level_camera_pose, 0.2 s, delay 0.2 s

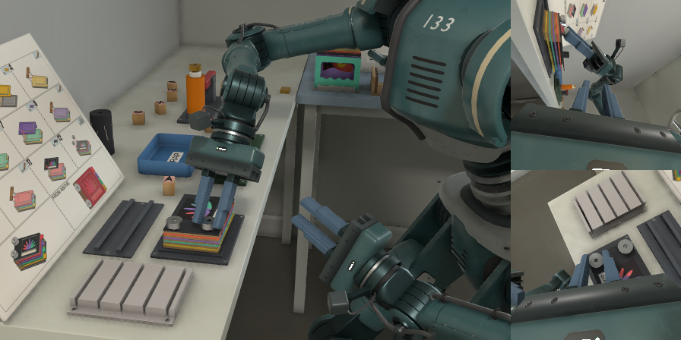R -63 452 806, -24 82 -51, -91 -1 41, 24. L 82 425 778, -70 -34 63, 33 -93 -14, 24. Base. Camera 517, 1 42 91, 100 -2 0
R484613452476582449409499541024 L520606444430466563533407486024 B500500500

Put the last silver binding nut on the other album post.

R484613452476582449409499541037
